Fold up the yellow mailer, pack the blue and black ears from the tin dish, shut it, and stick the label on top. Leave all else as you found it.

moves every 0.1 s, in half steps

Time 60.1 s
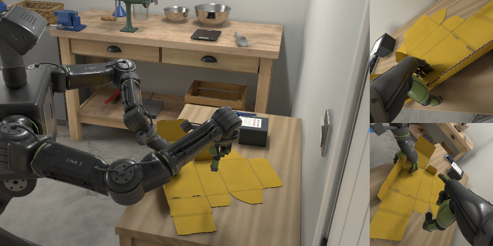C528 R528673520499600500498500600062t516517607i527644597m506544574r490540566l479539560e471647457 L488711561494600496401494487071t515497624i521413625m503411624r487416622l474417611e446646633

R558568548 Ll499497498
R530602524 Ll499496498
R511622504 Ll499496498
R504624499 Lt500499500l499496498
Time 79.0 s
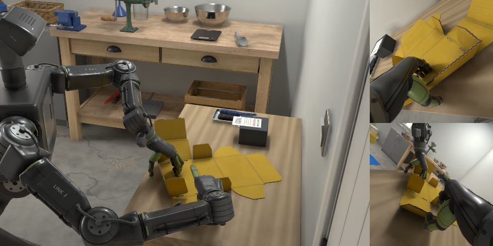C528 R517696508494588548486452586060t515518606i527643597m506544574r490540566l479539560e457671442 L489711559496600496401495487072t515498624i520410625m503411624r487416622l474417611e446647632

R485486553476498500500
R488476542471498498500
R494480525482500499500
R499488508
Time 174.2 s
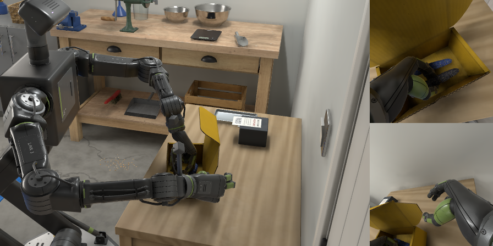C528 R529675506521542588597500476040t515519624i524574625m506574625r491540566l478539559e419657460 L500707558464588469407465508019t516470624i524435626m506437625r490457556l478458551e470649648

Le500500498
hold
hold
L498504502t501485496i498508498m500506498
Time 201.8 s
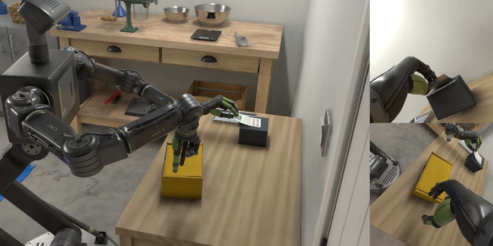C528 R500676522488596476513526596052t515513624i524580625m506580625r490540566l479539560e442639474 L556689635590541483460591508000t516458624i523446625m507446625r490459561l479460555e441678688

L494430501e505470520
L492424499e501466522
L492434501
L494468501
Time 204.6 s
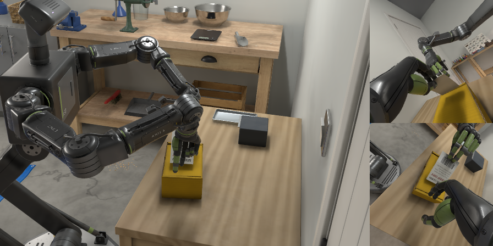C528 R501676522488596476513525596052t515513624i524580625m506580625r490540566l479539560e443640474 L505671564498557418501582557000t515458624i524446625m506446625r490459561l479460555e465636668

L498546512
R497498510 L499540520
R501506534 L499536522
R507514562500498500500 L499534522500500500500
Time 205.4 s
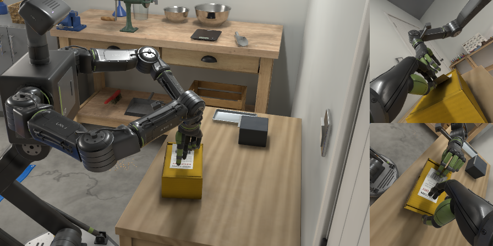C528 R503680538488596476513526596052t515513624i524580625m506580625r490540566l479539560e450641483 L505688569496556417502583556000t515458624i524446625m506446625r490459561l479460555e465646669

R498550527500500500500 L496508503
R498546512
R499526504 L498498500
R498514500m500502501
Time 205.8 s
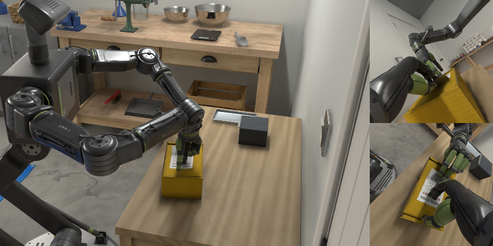C528 R503689544488597477513525596050t515513624i523578625m506577624r490540566l479539560e451645484 L504690569496556417502583556000t515459624i524446625m506446625r490459561l479460555e465647669

Rm500504502
Ri500504501m501505503
Ri501505501m501506503
Ri501506501m501508503
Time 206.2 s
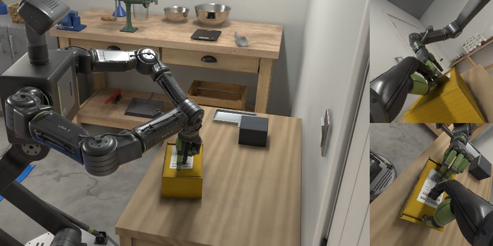C528 R503689544489597477513524596048t515513624i524577625m506576624r490540566l479539560e451646485 L505690569496556417502583556000t515459624i524446625m506446625r490459561l479460555e465647668

Ri500507501m500509503 L502498500
Lt499497499i500501500m500502499
Ri500508500m500510503
Ri500508500m500511503
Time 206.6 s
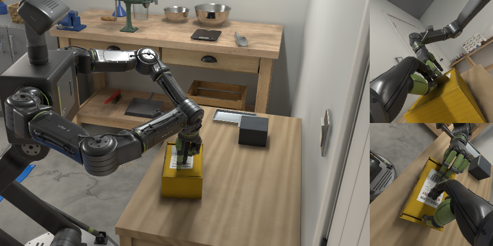C528 R503689544489597477513524596049t515513624i523578625m506577624r490540566l479539560e451646485 L505690569496556417502583556000t516459624i524446625m506446625r490459561l479460555e465647668

Ri500509500m500512503 L502498502
hold
Ri501508500m500513503 L502496500t499499500m500501500
Rm501513503 L500490500t499500500i500501500m500501500
Rm501514503 L500484500t500502500i500498500m500498500
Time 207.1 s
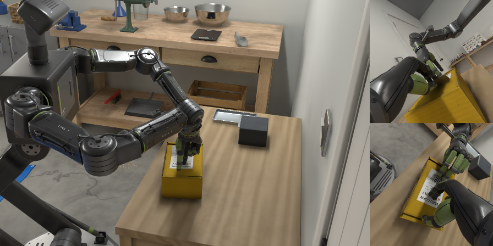C528 R503689544489597478513524596051t515513624i524581625m506577625r490540566l479539560e451646484 L505689569496556417502583556000t516460625i524446625m506446625r490459561l479460555e465647668

L500482502t500504500i500495500m500495500
Rm500515503 L501484508t500510499i500489500m500489500r500500501l500500501
Rm500515503 L500486514t499515498i500487500m500487500r500500502l500501502
Rm500515503 L499486520t499513498r500501504l500501503
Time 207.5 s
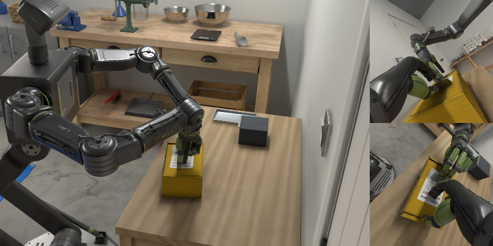C528 R503689544489597478513523596055t515513624i524585625m507581625r490540566l479539560e451646484 L505687570496556417502583556022t516473625i524436625m506436625r490459562l478460556e465645669

Ri500501501 L500486524t499509498
Ri500496500 L501482534l500500502
Ri499494500m499507503 L501480548t500500499r500500502l500500502
Rm498502503e500508502 L502478568t500498499i500499500e481476539
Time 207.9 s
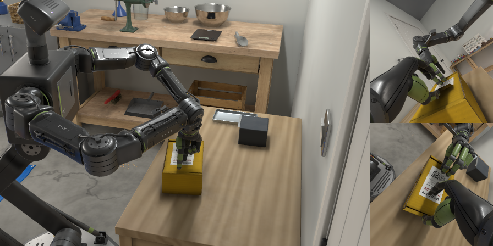C528 R503688545490597480512521597061t515513624i524583626m508596625r490540566l479539560e451645484 L505685575496556417502583556037t514483624i524431625m506431625r490460565l478461559e463644673

Rm497493503 L503478590t501495499e477474548
Ri500499500m497485503 L504500598506500499500t501493499e474478546
Rm497482502e503502504 L503540592518500499500t501492499e479496535
Rm498480501 L501556561520500501500t500496501e487510520
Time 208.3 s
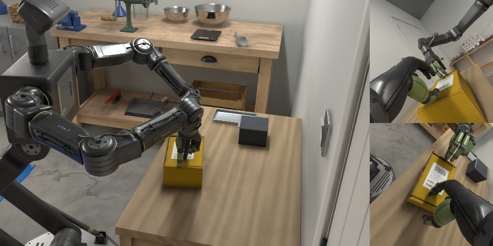C528 R503688547490598481512521597060t515513624i523581626m507596626r490540566l479539560e451646484 L506687594497560420502580560032t515477623i524431625m506431625r490460566l478461559e459641682

Rm498479500 L501534522512500500500e493510509
Rm499483499 Lt500511504e497504505
Rm499489500 L499508504t499518504
Rm500495500 Lt499521505
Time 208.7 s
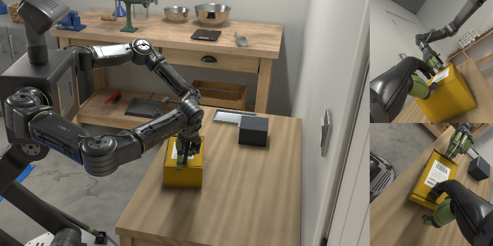C528 R503689545489597479513523597050t515513624i524581625m505573625r490540566l479539560e451646484 L506691596497564423503577564016t516462621i524431625m506431625r490460566l478461559e458642683

R497506494m500499500 L501496506t499524504
R498494498i500498500m500505500 L503476508502502500500t498526504
R497490519494502501500m501508500 L505474523t498527503
R493488550m501506500 L502490542t498521502
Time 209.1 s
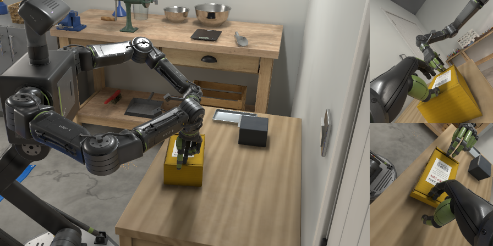C528 R503688546488597477513525596051t515513624i524580625m506578626r490540566l479539560e452645486 L507687598496564423503577564033t515479625i524431625m506431625r490460566l478461559e457640684

R492496556m501503499 L500516542500502500500
R495508537 L497538521t499511500
R498514512m500501500 L497546496
R500510500 L497540480
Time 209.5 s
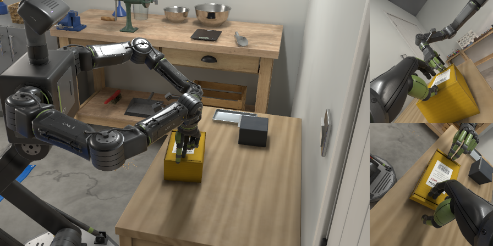C528 R502689554488596476513526596051t515513624i524580625m506578624r490540566l479539560e455646490 L508689603496563423504577563023t515468623i524431625m506431625r490460566l478461559e457642685

R501508508502500500500i500501500 L496534470t500524503
R502508528506500501500e506502511 L494532473t500527503
R502508544508500501500m500506502 Lt500529503
R504508552510500499500i500504500m500507502 L494530487t500531503
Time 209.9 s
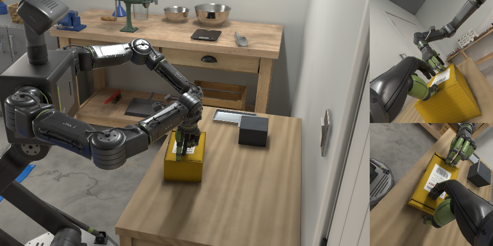C528 R502689560488597480514522597049t515513624i523578625m506576624r490540566l479539560e456646492 L508690601497564423504577564022t515467622i524431625m506431625r490460566l478461559e458642683

R504508552510500499500i500504501m500508503 Lt500532502
R504508552510500501500i501505501m501510503 Lt500534502
R504510552510500501500i501504501m501511503 Lt500535502
R503512550510500499500m501511502 Lt500536501
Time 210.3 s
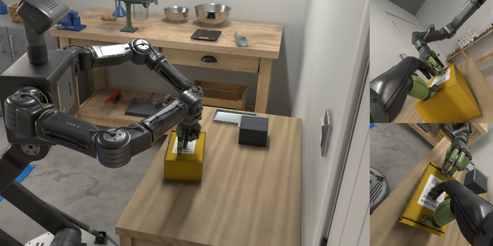C528 R503690571489599488514514598050t515513624i524581626m506576624r490540566l479539560e458648498 L508690601497564423504577564023t515468623i524431625m506431625r490460566l478461559e458642683

R500486530508502499500i500503500m500512502 L495518505508496503500
R497440494506508497500i500502500m500513502e495470482 L493494537521486505500t500537501
R491414453505512493500i500499500m500504501 L488470568529478506500t500537500e442448571
R476428417505514493500m500495499 L474452583533476505500t499534499e423442580
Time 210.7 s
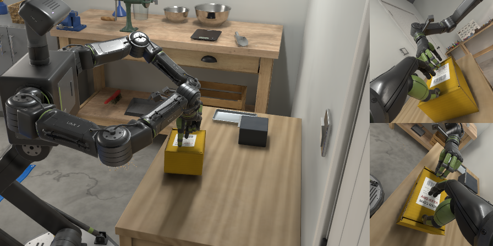C528 R503680571492599493520508598057t515513624i524583626m507588627r490540566l479539560e457644494 L508686607501574432496568574039t516484625i524431625m506431625r490460566l478461560e452634691

R469452395505514495500i500498500m500493499 L463444578533476503500t499523498e418450573
R467466384505514495500 L460438571531476504500t500501500e412452563
R469470381505514495500 L459438569531478504500t500478501e413460553
R470474381503514495500 L459438569533478503500t500473501e416472545
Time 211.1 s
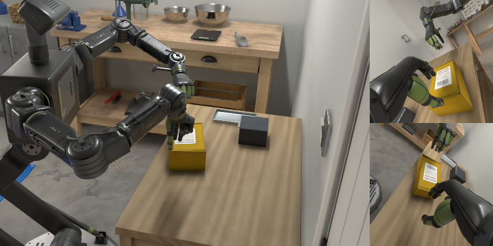C528 R496672548496600497530504595053t515513624i524581626m507581626r490540566l479539560e442642474 L500675625509587452481548585053t515498625i524431625m506431625r490460566l478461560e433624706

R471472383503512495500 L469454553527482504500t500478500e438488531
R469472385503512495500 L486478526e473494512
R477478410503510495500 L497494507t500495499
R489490455
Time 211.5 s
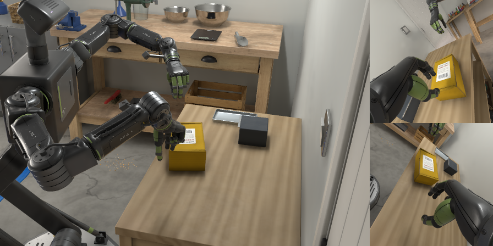C528 R491666525500600500539500592053t515513624i524581626m507581626r490540566l479539560e425642461 L496669633511593464473538589031t515477625i524431625m506431625r490460566l478461560e424623710

Lt500499500
hold
hold
hold
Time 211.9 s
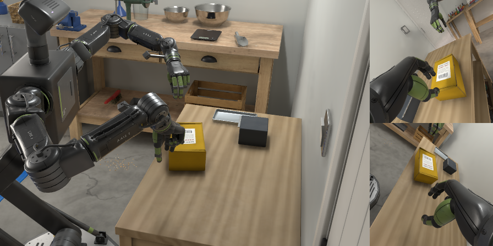C528 R491666524500600500539500592053t515513624i524581626m507581626r490540566l479539560e424642461 L497669633511593464473538589030t515476624i524431625m506431625r490460566l478461560e424622710

L496498499
R496500499 L494498499
hold
hold
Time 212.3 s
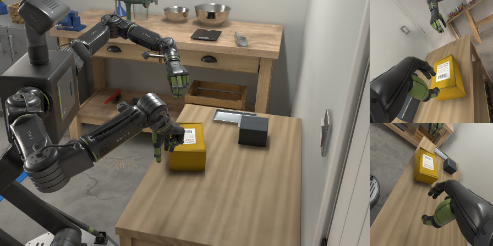C528 R490666523500600500539500592053t515513624i524581626m507581626r490540566l479539560e424642461 L496669632511593464473538589030t515476625i524431625m506431625r490460566l478461560e424623710

hold
R513508547494494503500 L510520515490504497500t500495500i500504500m500504500e505534505
R528518595489486506500 L523542531479510495500
R538522620487482508500 L529556544473514496500t500495500i500504500m500504500
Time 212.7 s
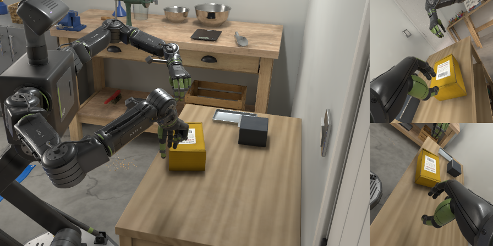C528 R494669536497600495532505594053t515513624i524581626m507581626r490540566l479539560e433642466 L499675636510589455478547586023t515472625i524434625m506434625r490460566l478461560e425628711

R537520618487482508500 L528556540471514496500t500495500i500504500m500504500
R533522614487482506500 L522560527471514494500t500496500i500504500m500504500
R529522613487484506500e580488602 L516562512471514494500t500495500i500504500m500504500
R530522611487484506500e571486611 L510562497471514494500t500495500i500504500m500504500
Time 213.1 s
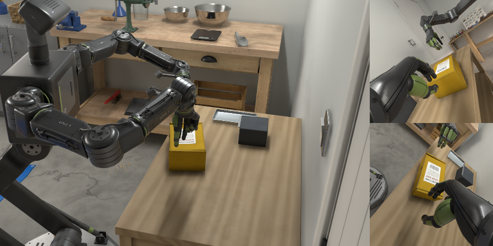C528 R502674560492598485520517597053t515513624i524581626m507581626r490540566l479539560e452641486 L504688640507576435488565575013t515466625i524439625m506439625r490460566l478461560e433639708

R530528609489482506500e562492618 L506564485473514494500t500495500i500504500m500504500
R520552596489482506500 L503566477473514494500t500495500i500504500m500505500
R509572575489484506500 L500562472475514496500t500495500i500504500m500505500
R500562542492490503500 L500544462485508496500t500495500i500504500m500505500
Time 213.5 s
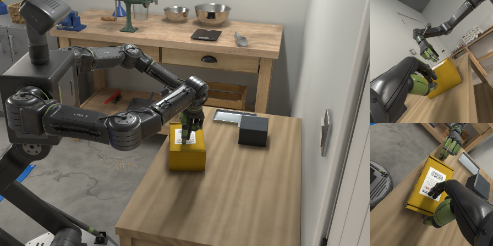C528 R506686579489596475506526596053t515513624i524581626m507581626r490540566l479539560e463642509 L505701635502562421498579562001t515460625i524443625m506445625r490460566l478461560e442653699

R498538512498496500500 L500522458t500496500i500505500m500505500
R495516497 L498506470i500505500m500504500
L496500488t500499499i500501500m500501500
R497508494 Lt500492497i499503499m500503498r500500499l501500499
